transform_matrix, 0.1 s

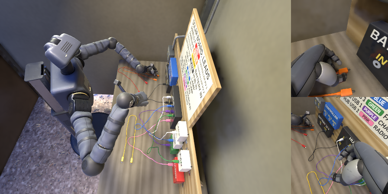R 387 -289 363, -7 25 -97, 96 26 0, 24, tips 15 20 125, 15 74 125, 7 43 74, -10 40 66, -21 39 60. L 713 156 26, 56 -33 -76, -50 -86 1, 13, tips 15 -27 125, 15 -67 125, 7 -43 74, -10 -40 66, -22 -39 59. Base. Camera 246 -743 1116, 22 52 -83, 95 -32 5
right matrix: -0.254 0.965 -0.066 0.387 0.932 0.262 0.249 -0.289 0.257 0.001 -0.966 0.363; gripper: 0.024; thumb: 0.015 0.020 0.125; index: 0.015 0.074 0.125; middle: 0.007 0.043 0.074; ring: -0.010 0.040 0.066; little: -0.021 0.039 0.060
left matrix: 0.659 -0.504 0.558 0.713 -0.379 -0.864 -0.333 0.156 0.649 0.008 -0.760 0.026; gripper: 0.013; thumb: 0.015 -0.027 0.125; index: 0.015 -0.067 0.125; middle: 0.007 -0.043 0.074; ring: -0.010 -0.040 0.066; little: -0.022 -0.039 0.059
base: 0.000 0.000 0.000

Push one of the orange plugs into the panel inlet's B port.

right matrix: -0.254 0.965 -0.066 0.386 0.932 0.263 0.249 -0.288 0.257 0.001 -0.966 0.363; gripper: 0.023; index: 0.015 0.073 0.125; middle: 0.007 0.043 0.075
left matrix: 0.658 -0.504 0.560 0.718 -0.378 -0.864 -0.333 0.153 0.651 0.007 -0.759 0.012; gripper: 0.009; thumb: 0.015 -0.027 0.124; index: 0.015 -0.066 0.125; middle: 0.007 -0.043 0.075; ring: -0.010 -0.040 0.067; little: -0.021 -0.039 0.059
